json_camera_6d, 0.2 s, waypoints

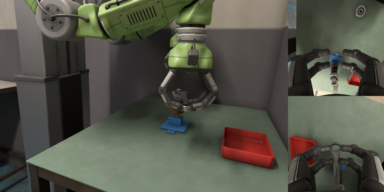R 97 30 460, -3 97 25, -99 -6 12, 19, tips 18 -18 130, 18 17 130, -18 12 129, -18 -13 129. L 140 -87 765, -3 97 25, 99 7 -12, 28, tips 18 22 130, 18 -21 130, -18 -21 130, -18 21 130. Base. Camera 260, 3 -97 -25
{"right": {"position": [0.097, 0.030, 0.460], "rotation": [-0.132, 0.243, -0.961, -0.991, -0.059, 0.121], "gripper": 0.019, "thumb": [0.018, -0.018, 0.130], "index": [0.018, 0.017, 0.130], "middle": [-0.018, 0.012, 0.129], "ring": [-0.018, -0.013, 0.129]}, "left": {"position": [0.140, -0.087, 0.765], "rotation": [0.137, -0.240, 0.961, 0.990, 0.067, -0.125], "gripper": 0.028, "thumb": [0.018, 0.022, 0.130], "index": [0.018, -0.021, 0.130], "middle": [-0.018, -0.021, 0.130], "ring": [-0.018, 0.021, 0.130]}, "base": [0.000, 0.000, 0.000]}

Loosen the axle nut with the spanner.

{"right": {"position": [0.096, 0.028, 0.465], "rotation": [-0.134, 0.247, -0.960, -0.991, -0.059, 0.123], "gripper": 0.004, "thumb": [0.018, 0.000, 0.118], "index": [0.018, -0.011, 0.108], "middle": [-0.018, -0.012, 0.113], "ring": [-0.018, 0.012, 0.113]}, "left": {"position": [0.140, -0.087, 0.765], "rotation": [0.137, -0.239, 0.961, 0.990, 0.067, -0.125], "gripper": 0.028, "thumb": [0.018, 0.022, 0.130], "index": [0.018, -0.022, 0.130], "middle": [-0.018, -0.022, 0.130], "ring": [-0.018, 0.022, 0.130]}, "base": [0.000, 0.000, 0.000]}
